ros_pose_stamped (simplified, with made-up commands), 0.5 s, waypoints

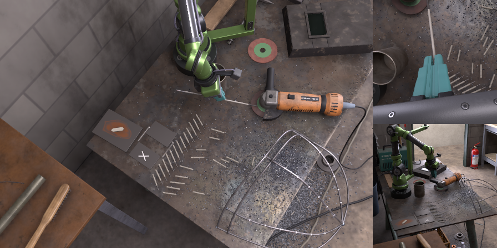R 286 43 199, 5 27 -96, 99 -10 2, 3. Camera 815 -46 1249, -40 -3 -92, 16 98 -10
pose: {position: {x: 0.2858, y: 0.0433, z: 0.1989}, orientation: {x: -0.735, y: -0.664, z: -0.109, w: 0.084}}
gripper: {position: 0.0028}

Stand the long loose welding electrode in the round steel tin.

pose: {position: {x: 0.2059, y: -0.0023, z: 0.2693}, orientation: {x: -0.714, y: -0.695, z: 0.081, w: 0.010}}
gripper: {position: 0.0000}
